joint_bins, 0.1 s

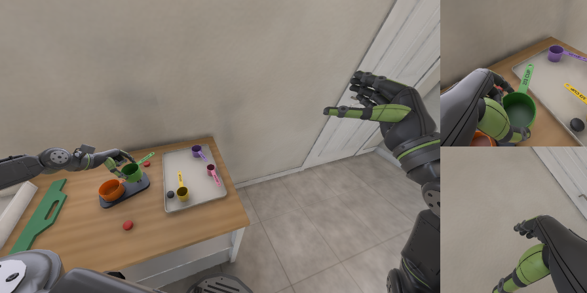R joints 33 30 0 143 30 -64 94, 455 -161 513, 58 81 -2, 77 -54 35, 96, tips 15 -12 123, 21 106 124, 4 106 125, -13 107 122, -28 104 102. L joints 65 102 -89 102 120 -25 3, 397 479 156, 12 -47 -87, -96 -27 1, 44, tips 15 -5 125, 15 -84 125, 6 -45 62, -10 -42 56, -22 -41 51. Torso joints 462. Base. Camera 103 21 637, 72 17 -67, 23 -97 0

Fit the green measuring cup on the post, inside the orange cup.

128 128 128 128 128 128 128 255 128 128 128 128 128 128 128 128 128 128 128 128 128 128 128 139 127 119 109 153 108 90 76 128 128 128 128 128 128 128 128 128 128 128 128 128 128 128 128 128 128 128
